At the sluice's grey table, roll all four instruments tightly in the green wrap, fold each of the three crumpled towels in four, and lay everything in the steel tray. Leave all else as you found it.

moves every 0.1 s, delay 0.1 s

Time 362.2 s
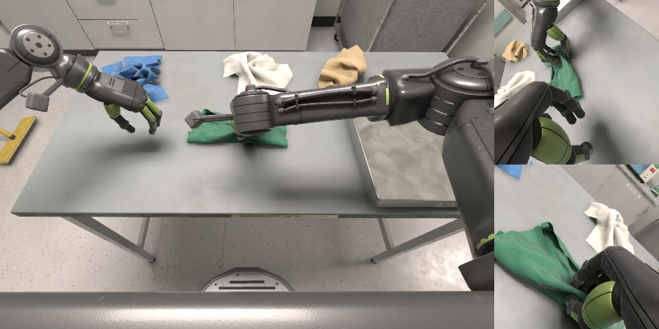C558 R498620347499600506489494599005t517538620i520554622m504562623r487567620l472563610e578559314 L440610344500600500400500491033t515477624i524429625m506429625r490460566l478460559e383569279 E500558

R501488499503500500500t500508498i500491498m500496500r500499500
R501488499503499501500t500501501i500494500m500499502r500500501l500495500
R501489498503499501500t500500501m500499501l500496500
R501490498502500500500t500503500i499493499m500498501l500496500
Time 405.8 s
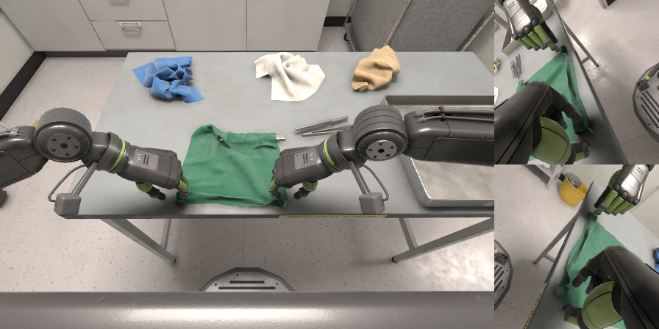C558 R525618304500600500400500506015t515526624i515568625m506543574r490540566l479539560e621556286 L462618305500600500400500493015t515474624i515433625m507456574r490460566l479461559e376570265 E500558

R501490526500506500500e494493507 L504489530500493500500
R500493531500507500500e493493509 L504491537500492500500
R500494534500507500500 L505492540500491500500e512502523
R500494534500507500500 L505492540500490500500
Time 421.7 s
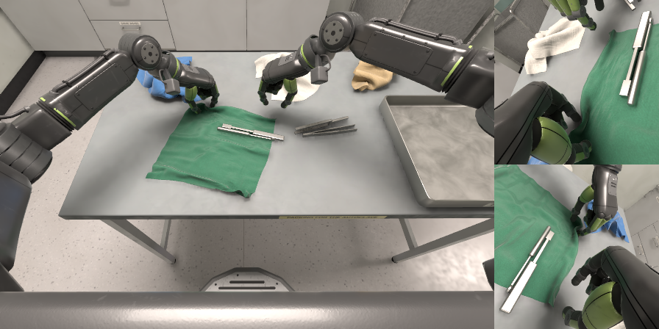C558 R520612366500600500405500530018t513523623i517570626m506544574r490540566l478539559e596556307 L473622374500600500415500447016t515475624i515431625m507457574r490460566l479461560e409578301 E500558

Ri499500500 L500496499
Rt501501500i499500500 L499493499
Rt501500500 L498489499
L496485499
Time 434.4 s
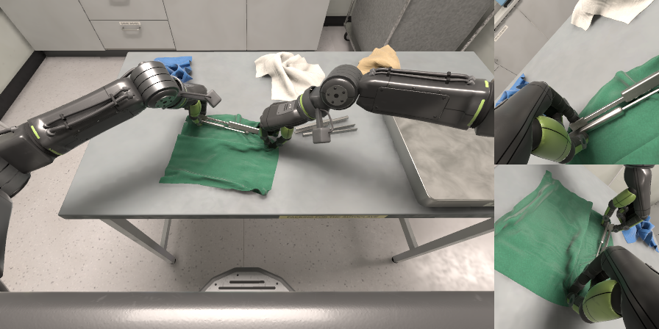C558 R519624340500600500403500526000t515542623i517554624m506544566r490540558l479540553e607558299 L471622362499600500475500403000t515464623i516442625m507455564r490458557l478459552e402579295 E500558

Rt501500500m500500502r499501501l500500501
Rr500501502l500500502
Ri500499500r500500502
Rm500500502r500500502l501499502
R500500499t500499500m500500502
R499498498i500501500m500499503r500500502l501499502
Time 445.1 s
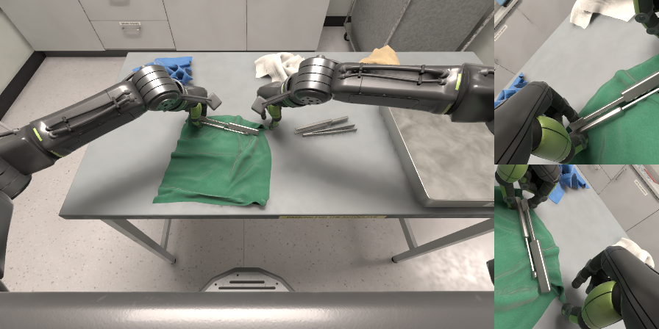C558 R516620357500600500453500588013t515527625i515566625m506544574r490541566l479539559e598555306 L471624362499600500475500403000t515464623i516443625m507455564r490458557l478459552e402580295 E500558

R500507498e496502502
R500507499
R500505499
R500504499
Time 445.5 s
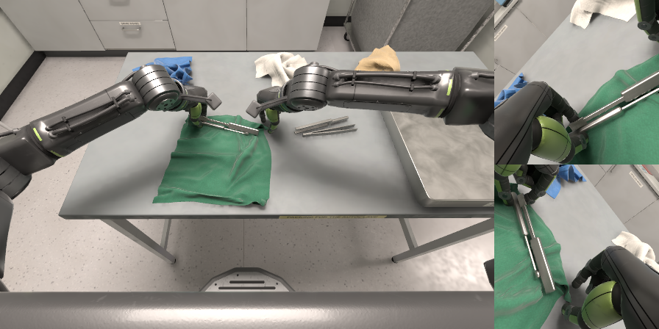C558 R516622356500600500457500590013t515527625i515566625m506544574r490541566l479539559e597556306 L471624362499600500475500403000t515464623i516443625m507455564r490458557l478459552e402580295 E500558

R500502499
hold
hold
R501499499
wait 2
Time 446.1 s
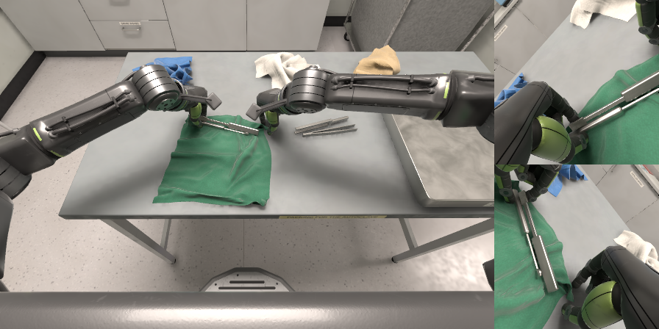C558 R516624356500600500457500590013t515527625i515566625m506544574r490541566l479539559e597557306 L471624362499600500475500403000t515464623i516443625m507455564r490458557l478459552e402580295 E500558

R500499499
Rt500506500i500496500
R499499500
Rt500506500i500495500
Rt499505500i500495500
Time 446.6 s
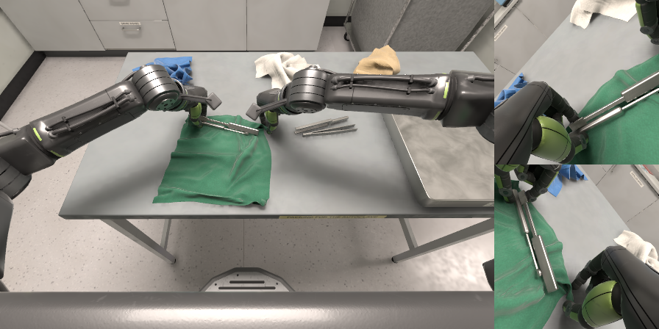C558 R515624357500600500457500590006t515532625i515563625m506543574r490541566l479539559e596557306 L471624362499600500475500403000t515464623i516443625m507455564r490458557l478459552e402580295 E500558

Rt500505500i501495500
Rt500505500i501495500
Rt500505500i500495500
Rt500505500i500495500
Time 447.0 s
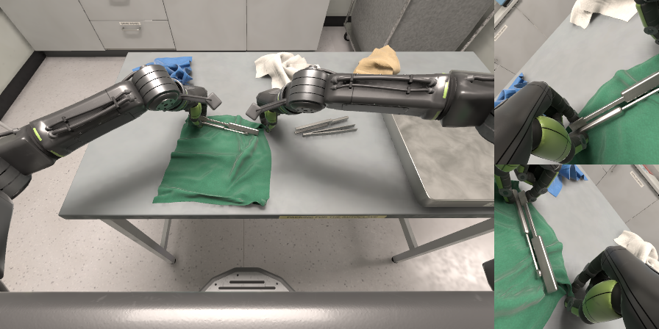C558 R515624357500600500457500590000t515537625i516557626m506543574r490541566l479539559e596557306 L471624362499600500475500403000t515464623i516443625m507455564r490458557l478459552e402580295 E500558

Rt500506500i501495500
Rt500506499i501495499
Rt500507499i501494499
Rt500506499
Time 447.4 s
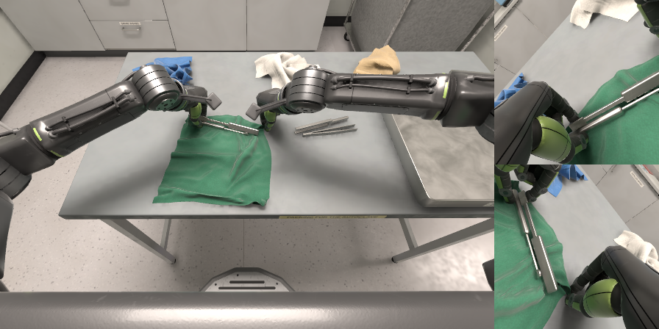C558 R515624357500600500457500590000t515540625i516555626m506543574r490541566l479539559e596557306 L471624362499600500475500403000t515464623i516443625m507455564r490458557l478459552e402580295 E500558

Rt501513495i502487495m500500499r500500499l500500499
Rt502524490i504476490m500500497r500500497l500500497
Rt503533485i506468484l501500497
R501498500t503532485m500500497r500500497
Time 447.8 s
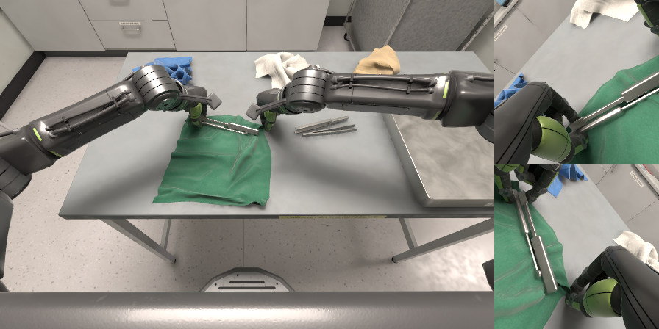C558 R515624357500600500457500590000t515541625i517554626m506544572r490541564l478539557e596557306 L471624362499600500475500403000t515464623i516443625m507455564r490458557l478459552e402580295 E500558

R502498500500501500500m500500497r500500497l501501498
R503498502m500500497l501501498
R504499504500501500500m500500497r500500497l500500498
R506498505500502500500m500500497r500500497l500500498
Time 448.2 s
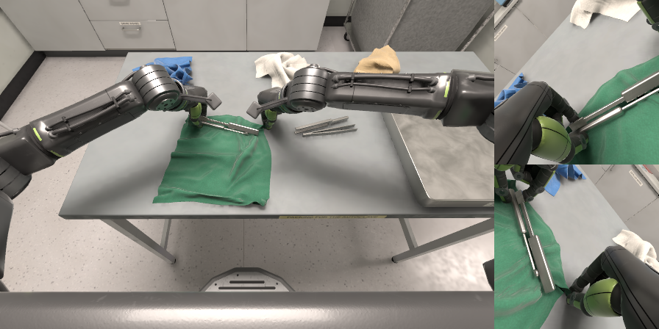C558 R516624357500600500458500591000t513543625i517553626m506544568r490540561l479540555e597557306 L471624362499600500475500403000t515464623i516443625m507455564r490458557l478459552e402580295 E500558

R508497505500502500500m500500497l500500498
R508497506500502500500m500500497r500501497l500501498
R508498507500503500500m500500497l500501498
R508498507m500501498
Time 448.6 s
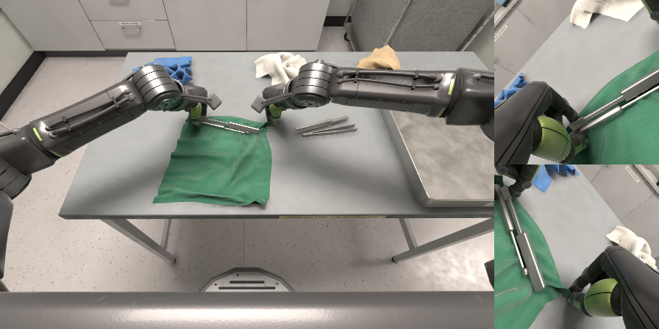C558 R519623360500600500461500592000t513543625i517553626m506544565r490541557l479541552e598557306 L471624362499600500475500403000t515464623i516443625m507455564r490458557l478459552e402580295 E500558

R508497507500502500500r499501499l500501499
R508497506500502500500m500501499
R507498505501502500500r499502499
R506498504501502500500
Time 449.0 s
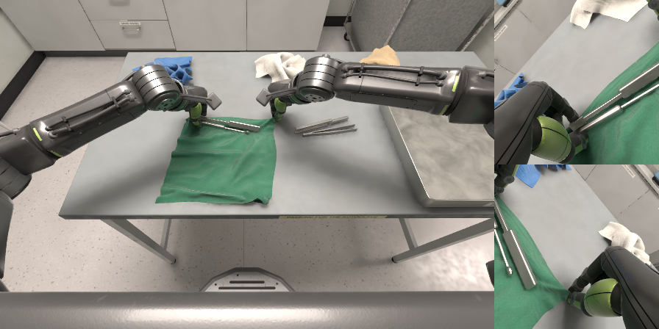C558 R523622363500600500464500593000t513543625i517553626m506545563r490542556l478542551e598557305 L471624362499600500475500403000t516464623i516442625m507455564r490458557l478459552e402580295 E500558

R504498502
R502499501
R501499500
hold
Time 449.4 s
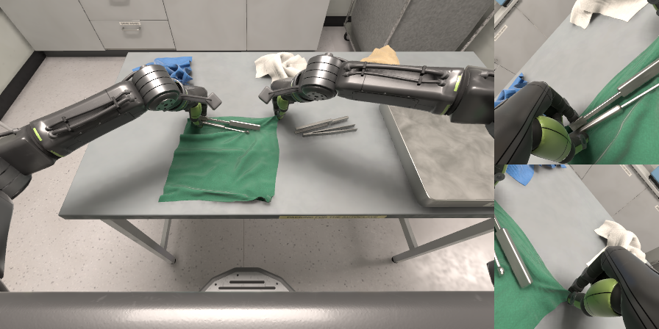C558 R524622365500600500465500594000t513543625i517553626m506545563r490543556l478542551e599557305 L471624362499600500475500403000t516464623i516443625m507455564r490458557l478459552e402580295 E500558

hold
R500501500t505525488i505473487m500500501r500500501l500500501
R500503501t503507496i501491495m500499505r500499502
Rt502485499i499512499m500499509r500498505l501499504
R501500500t502478500i499520499m500501508r500498508l501498505
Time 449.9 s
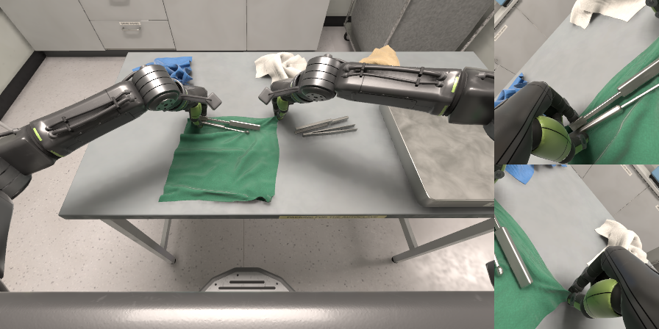C558 R524623365500600500465500594000t513542624i516554626m506544566r490542557l478542552e599557305 L471624362499600500475500403000t516464623i516443625m507455564r490458557l478459552e402580295 E500558

Rt503476500i499522499m500500507
R500499499t500486500i499513500r500499505
Rt500496500i500503500m500499501r500500502l500500502
Ri500499501m500500501
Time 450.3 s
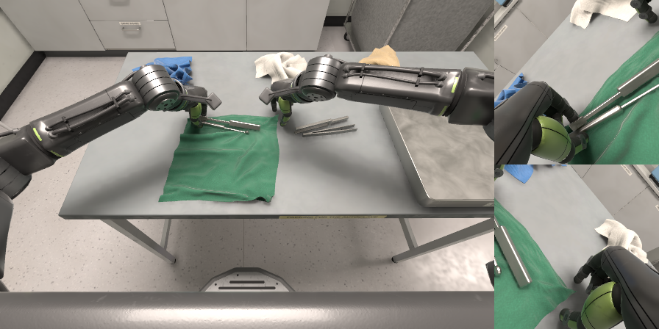C558 R524623365500600500465500594025t515519624i515575625m507544574r490540565l478540557e599557305 L471624362499600500475500403000t516464623i516443625m507455564r490458557l478459552e402580295 E500558

Rr500500501l500500502
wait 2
R500496499500501500500l501499501
R499494498500502500500
R498490497500504500500
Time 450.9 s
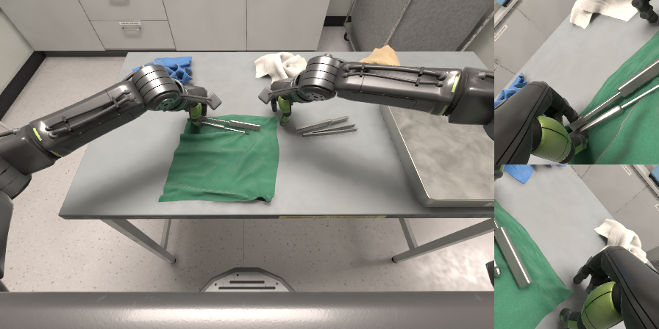C558 R524623365500600500466500594024t515520624i515574626m507544575r490540566l479539559e599557305 L471624362499600500475500403000t516464623i516443625m507455564r490458557l478459552e402580295 E500558

R498487496500505501500e498492502
R496486495500506503500
R495487495499507505500
R493490494499508508500
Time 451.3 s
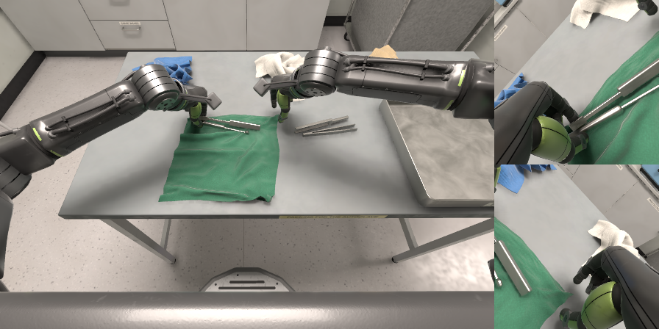C558 R522617364497600500474499597024t515520624i515574626m507544575r490540566l479539559e598554305 L471623362499600500475500403000t516464623i516443625m507455564r490458557l478459552e402580295 E500558

R491494494499509510500
R490497493499510512500
R489498493500510513500
R489499493500510513500
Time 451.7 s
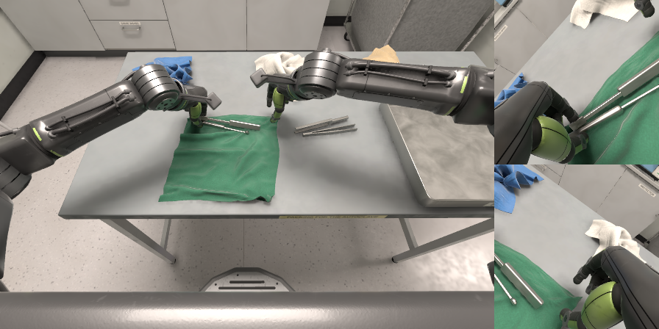C558 R518615361481598500488497599024t515520624i515574626m507544575r490540566l479539559e600557305 L471623362499600500475500403000t516464623i516443625m507455564r490458557l478459552e402580295 E500558

R488499493499510513500
R488499493499509513500
R489499493500509513500
R489500492500509512500
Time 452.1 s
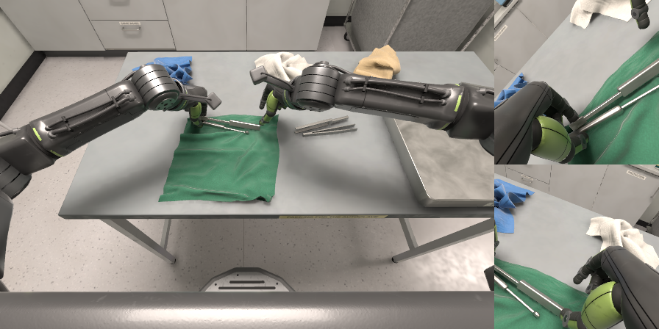C558 R512615359462593504503498600024t515520624i515574626m507544575r490540566l479539559e600563303 L471623362499600500475500403000t516464623i516443625m507455564r490458557l478459552e402580295 E500558

R489501493500508511500
R489503494500507509500e496511499
R490506494499505506500
R491507495500502503500
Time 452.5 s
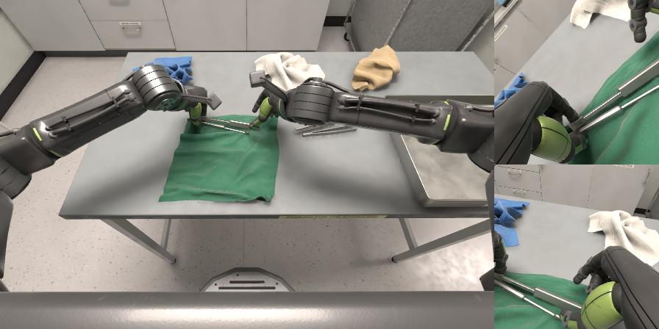C558 R506616357449586508515499599024t515520624i515574626m507544575r490540566l479539559e600569302 L471624362499600500475500403000t516464623i516443625m507455564r490458557l478459552e402580295 E500558

R493508496500501502500
R496505497
R497503498
hold
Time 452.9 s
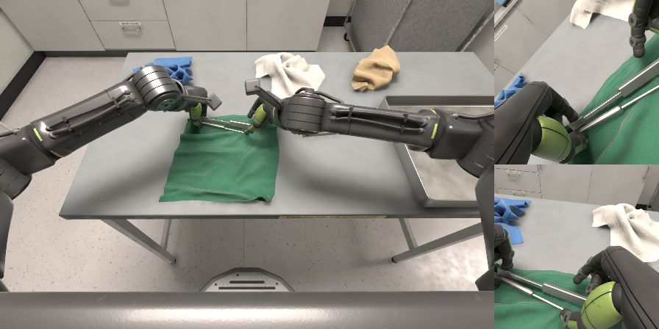C558 R504619355447585509517500599024t515520624i515574626m507544575r490540566l479539559e598572302 L471624362499600500475500403000t516464623i516443625m507455564r490458557l478459552e402580295 E500558

R500500499
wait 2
R500500499
R500502499501500500500
R500504499502500500500
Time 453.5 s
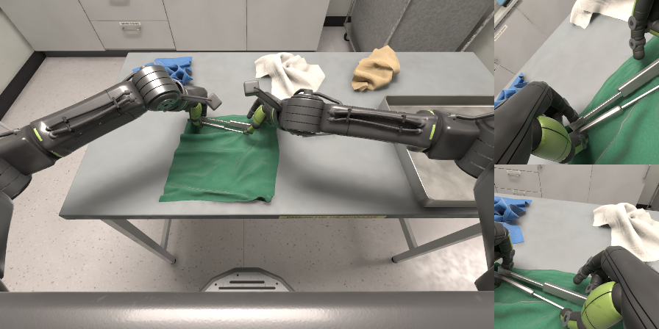C558 R503620355447585509517500599024t515520624i515574626m507544575r490540566l479539559e598573302 L471624362499600500475500403000t516464623i516443625m507455564r490458557l478459552e402580295 E500558

R501505498503500500500
R501505498
R501506498502500500500
R500504499502500500500
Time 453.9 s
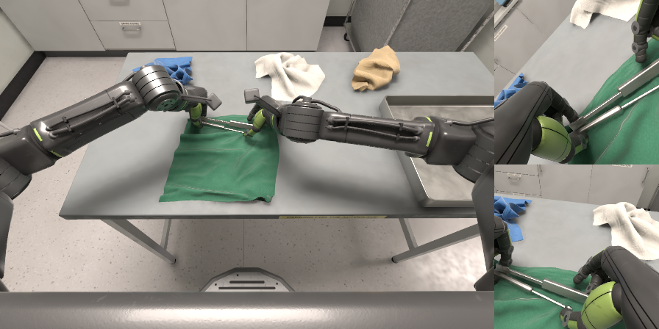C558 R504622355447584511517497599024t515520624i515574626m507544575r490540566l479539559e598575301 L471624362499600500475500403000t516464623i516443625m507455564r490458557l478459552e402580295 E500558

R500502499502500500500
hold
hold
hold
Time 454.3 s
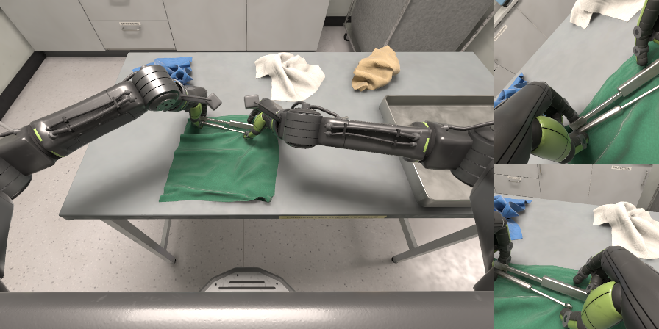C558 R503624355447584513517495598024t515520624i515574626m507544575r490540566l479539559e598577300 L471624362499600500475500403000t516464623i516443625m507455564r490458557l478459552e402580295 E500558

Rt500505500i500495500
hold
Ri500494500
Rt500504500i500494500
Rt500504500i500494500
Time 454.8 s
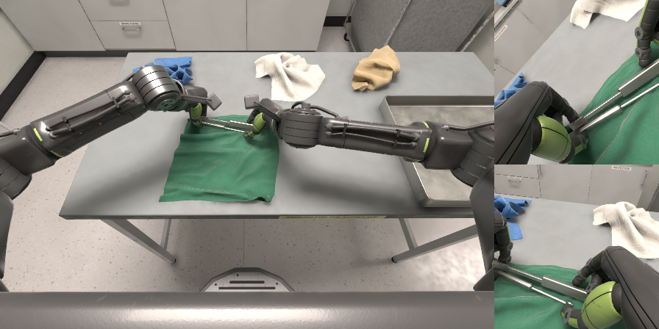C558 R504624355447584513517495598017t515524624i515569626m507544575r490540566l479539559e598577300 L471624362499600500475500403000t516464623i516443625m507455564r490458557l478459552e402580295 E500558

Rt500504500i500494500
Rt500504500i500494500
Rt500505500i501494500
Rt500505500i501493500
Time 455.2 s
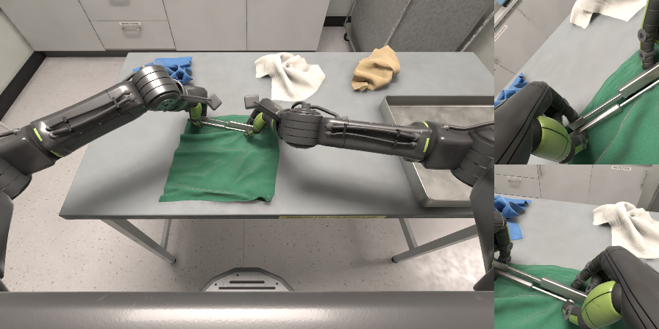C558 R504624355447584513517495598010t515528624i515562626m507544575r490540566l479539559e598577300 L471624362499600500475500403000t516464623i516442625m507455564r490458557l478459552e402580295 E500558

Rt500499500i501493500
Rt500501499i500497499
Rt500506498i500494497m500500498r500500499l500500499
R500500499t501511497i501494497m500500497r500500497l500500497
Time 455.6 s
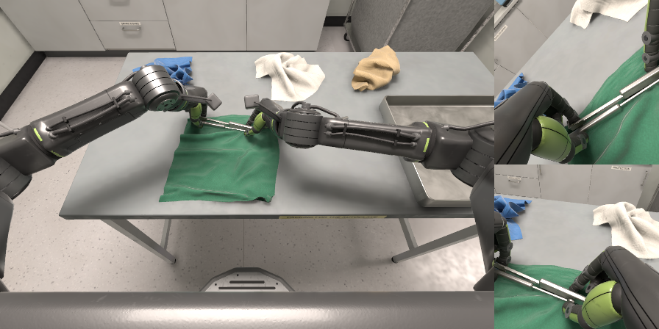C558 R504624355447584514517495598007t515529625i516556626m507544575r490540566l479539559e598577300 L471624362499600500475500403000t516464623i516443625m507455564r490458557l478459552e402580295 E500558

Rm500500497l501500497
Rt500508498m500500497r500500497
Ri501493498m500500497r500500497l501501498
Rm500500497r500500497l500500498
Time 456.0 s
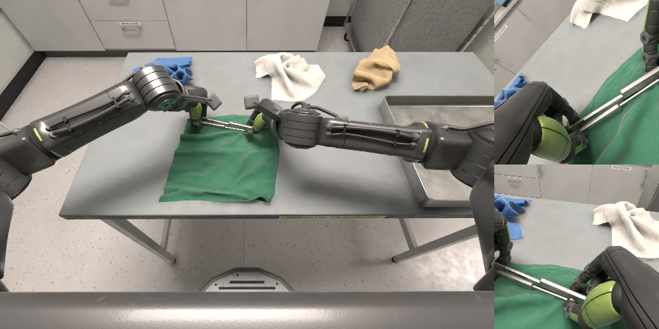C558 R503624355447584513517495598005t515531624i516557626m507544570r490540563l479539556e598577300 L471624362499600500475500403000t516464623i516443625m507455564r490458557l478459552e402580295 E500558

Rm500500497r500500497l500500498
Rm500500497r500500497l500500498
Rm500500497r500501498l500501498
Rm500500497r500501498
Rl500501499
Rr500501499l500501499
Rr500501499
Rr500501499
Rr500501499
hold
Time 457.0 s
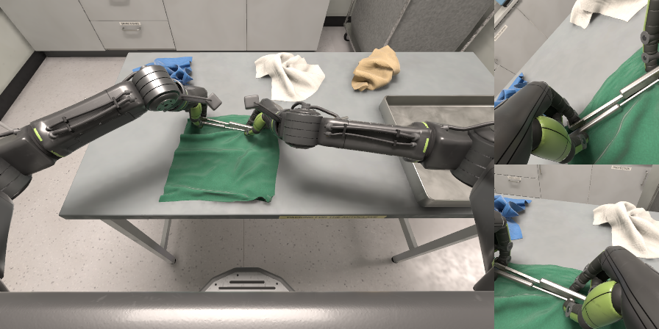C558 R504624355447584513517495598005t515531624i516557626m507544565r490542557l478541552e598577300 L471624362499600500475500403000t516464623i516443625m507455564r490458557l478459552e402580295 E500558

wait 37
R501496499 L500497499
R501494499 L500494499
R500492499 L500492500
R500492499 L500492499
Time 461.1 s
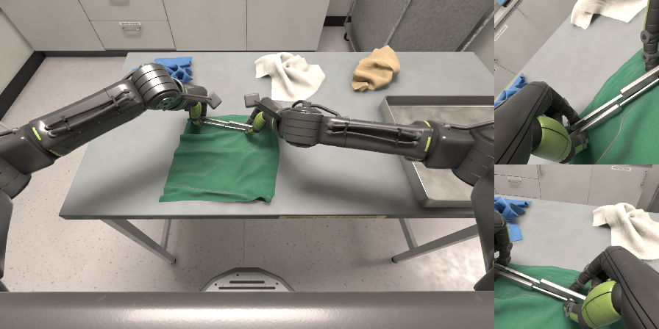C558 R504623355447584513517495598005t515531624i516557626m507544565r490542557l478541552e598576300 L471623362499600500475500403000t516464623i516442625m507455564r490458557l478459552e402580295 E500558

R500492499 L500492499
R501493499 L500493499
L500495499
hold
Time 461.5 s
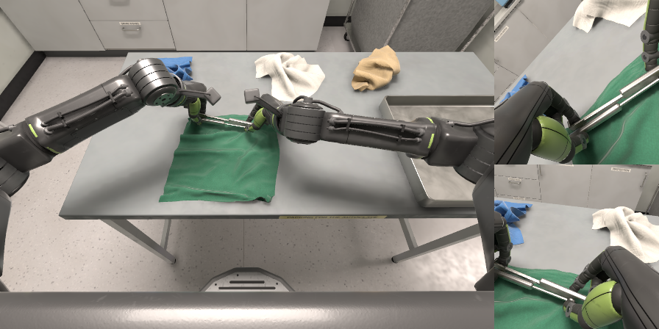C558 R504620355448584514517495598005t515531624i516557626m507544565r490542557l478541552e598575301 L471620362500600500475500403000t516464623i516442625m507455564r490458557l478459552e402579295 E500558

Ri501492497
hold
hold
R500498498t500507499i501493498 L500499498
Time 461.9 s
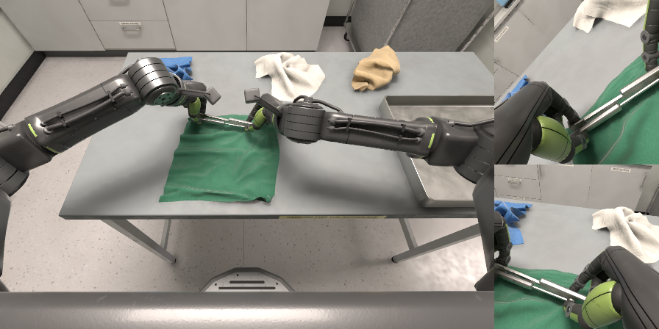C558 R504620355448584513517495598005t515531624i516557625m507544565r490542557l478541552e598575301 L471620362499600500475500403000t516464623i516442625m507455564r490458557l478459552e402579295 E500558

R501499496500499500500e501496501 L500499496500499500500
R501499494500498500500 L501499492500498500500
R502499492500498500500t500508498 L501499489500498500500
R502499490500497500500 L501499486500497500500
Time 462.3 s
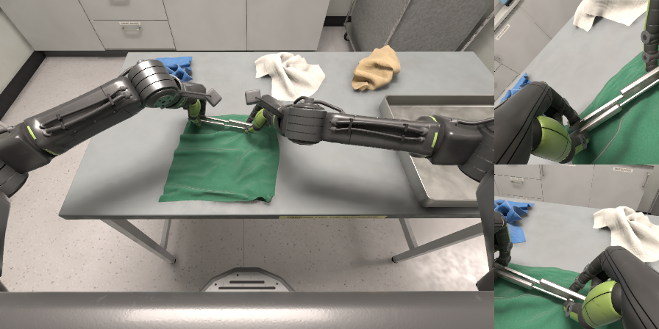C558 R504620353447584512515495599005t515531625i516557626m507544565r490542557l478541552e599574301 L471620360499600500477500403000t516464623i516442625m507455564r490458557l478459552e401579295 E500558

R502499489500496500500 L501499485500496500500
R502500489500496500500t500507498 L502499485500496500500
R502500489500496500500 L501500485500497500500
R502501491500497500500 L501501487500497500500
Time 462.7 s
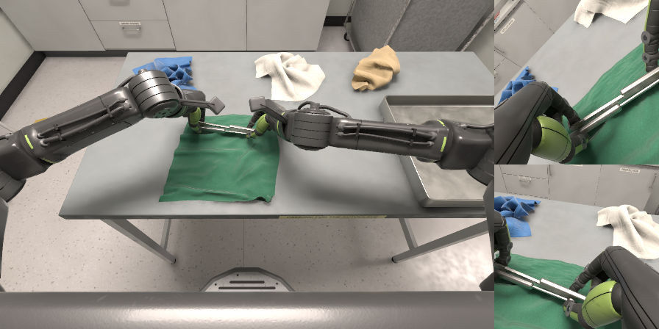C558 R504620349447584510510495599005t515531624i516557626m507544565r490542557l478541552e602574299 L471620354500600500483500402000t516464623i516442625m507455564r490458557l478459552e400580293 E500558

R501502493500498500500 L501502490
R501503495 L500503493499499500500
R501503497500499500500 L500503495
R501504498 L500503498500499500500
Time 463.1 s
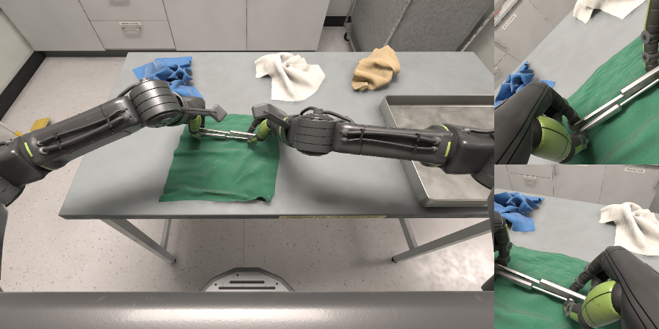C558 R505622346446584508507495600005t515531624i516557626m507544565r490542557l478541552e603575298 L472622350500600500485500401000t516464623i516442625m507455564r490458557l478459552e400582292 E500558

R501504499 L500503499
L500502499
R500500499 L500501499
hold
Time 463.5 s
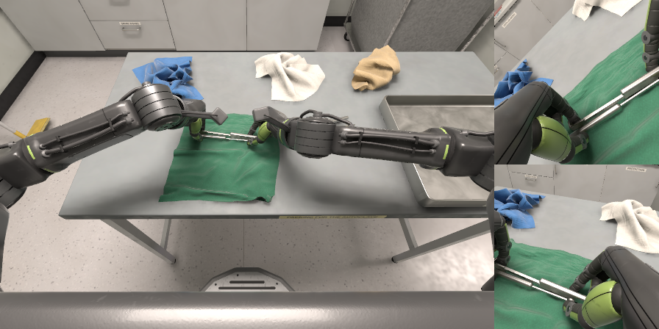C558 R505623346446584508507495600005t515531624i516557626m507544565r490542557l478541552e603576297 L472623350500600500486500401000t516464623i516442625m507455564r490458557l478459552e400582291 E500558

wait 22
L500498500
R501498500
R501498501 L500497500
R501497501 L500497501
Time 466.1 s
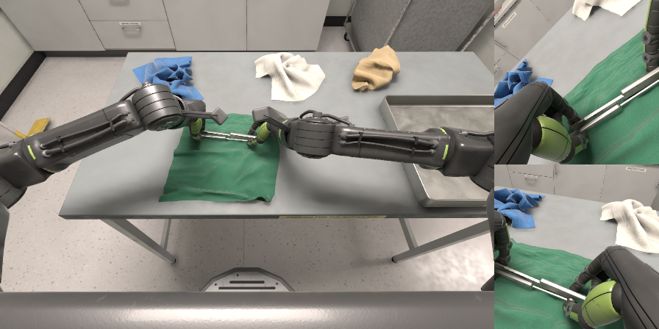C558 R505623346446584508507495600005t515531624i516557626m507544565r490542557l478541552e603576297 L472623350500600500486500401000t516464623i516442625m507455564r490458557l478459552e400583291 E500558

R500498501 L500498502
R501499502 L500499502
L501499501e500497502
R501500501t499507498 L501500501
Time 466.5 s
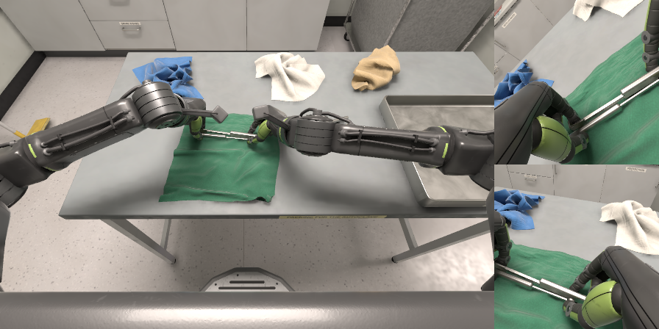C558 R505623347446584508507495600005t515531624i516557626m507544565r490542557l478541552e603575297 L472623351500600500486500401000t516464623i516442625m507455564r490458557l478459552e400582292 E500558

L500500501
R500500500 L500500500
hold
hold
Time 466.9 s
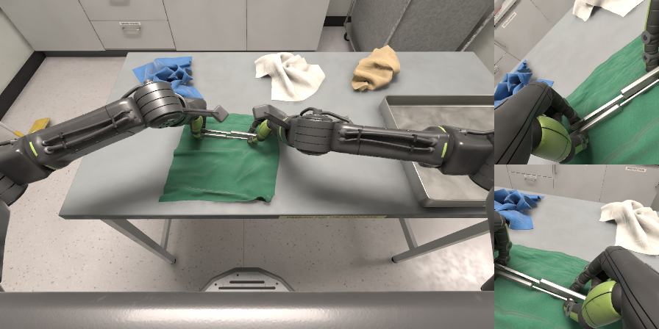C558 R505623348446584508507495600005t515531624i516557626m507544565r490542557l478541552e603575297 L472624352500600500486500401000t516464623i516442625m507455564r490458557l478459552e400582292 E500558

hold
Rt500504499i501495499 Lm500500501
Rt500501500i500499500 Lt499500500i500500499m500500502r500500502l500500502
Rt500498500i500502500 Lt499506501i499494501m499501507r500501504l500501503
Rt500496500i500504500 Lt499509501i499492501m499503507r500501508l501502506
Rt500494499i499509499m500500502r500500501l500500501 Li499492501m499501507
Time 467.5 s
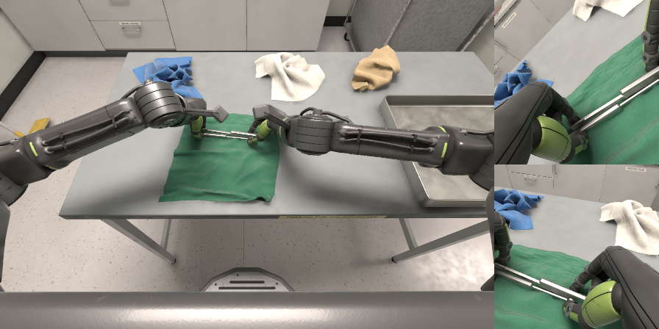C558 R505623348446584508507495600006t515530625i516558626m507544565r490542557l478541552e603575297 L472624352500600500486500401002t516465624i516441625m507456567r490459559l478459554e400582292 E500558

Rt500495500m500501503r500499502 Lm500501503l501501504
Rt500499500m500500504r500498506l501498505 Li500498500m500499502r500500502l500500502
Rt500502500i500502500m499501504r500499505
Rm500500502l500500503
